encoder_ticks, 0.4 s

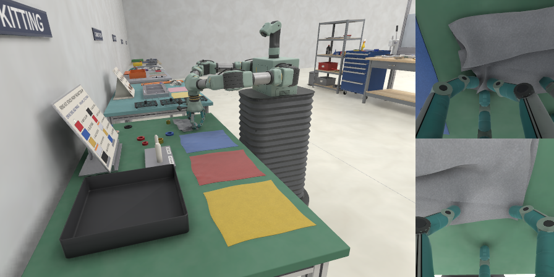R joints 95 19 -102 88 -114 94 -19, 529 -61 15, 1 0 -100, -51 -86 -1, 88, tips 0 -51 147, 44 25 146, -47 27 146. L joints 94 20 -101 84 -115 97 -26, 548 80 15, 1 0 -100, 49 -87 0, 14, tips 0 13 146, 16 -9 146, -12 -7 146. Torso joints 314. Base. Camera 799 1457 481, -21 -91 -37, -97 24 -5
3128,2262,884,3054,750,3123,1835,88,0,-51,147,44,25,146,-47,27,146,3118,2270,895,3005,739,3146,1749,14,0,13,146,16,-9,146,-12,-7,146,314,0,0,2048

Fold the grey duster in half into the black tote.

3126,2262,884,3048,752,3121,1830,74,0,-44,147,39,22,146,-40,24,146,3118,2270,895,3004,739,3146,1749,16,0,15,147,17,-10,146,-12,-7,146,314,0,0,2048
